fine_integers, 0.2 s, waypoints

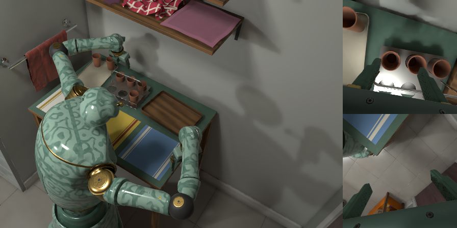R 468 -201 215, 0 1 -100, 100 1 0, 110. L 411 572 177, 23 19 -95, 63 -78 0, 70. Base. Camera 23 -884 1455, 30 59 -75, 92 -37 8
46784,-20106,21537,-22109,-22267,-72,11000,41068,57198,17660,-28304,-10059,-4375,6963,0,0,0

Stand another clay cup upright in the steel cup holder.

46779,-20106,21563,-22113,-22272,-67,11000,40242,62710,17719,-28369,-9859,-4384,6963,0,-12,-3
